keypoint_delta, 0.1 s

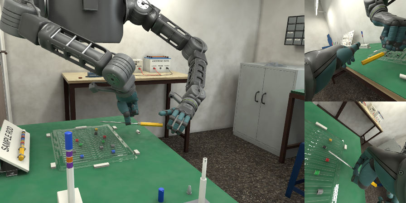R -68 278 811, 20 98 0, -3 0 100, 0, tips 17 39 106, 19 52 108, 7 44 63, -10 42 56. L 63 303 806, -47 77 -43, 2 49 87, 0, tips 65 -96 80, 23 -75 102, 5 -78 108, -13 -73 103. Base. Camera 328, 1 23 97, 100 -3 0

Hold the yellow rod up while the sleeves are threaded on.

R503480500504500500505500500t501506497i501494496m500501499r500500500 L500500500t500500500i500500500m500500500r500500500
